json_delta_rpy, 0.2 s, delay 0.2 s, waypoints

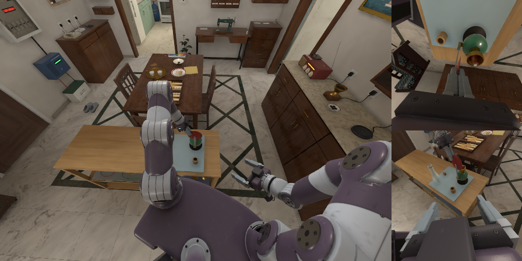R 309 -62 386, 34 75 -56, 92 -38 3, 94. L 460 305 264, 8 -46 -88, 96 28 -6, 6. Base. Camera 9 34 1007, 53 26 -81, 44 -90 0

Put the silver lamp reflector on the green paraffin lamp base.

{"right": {"position": {"x": -0.1, "y": -0.1, "z": 0.2}, "rotation": {"roll": 0.0, "pitch": -0.1, "yaw": 0.0}}, "left": {"position": {"x": 0.0, "y": 0.0, "z": -4.0}, "rotation": {"roll": -0.1, "pitch": 0.0, "yaw": 0.0}, "grip": 0.08}, "base": {"forward": 0.5, "left": 0.4, "turn_left": 0.0}}
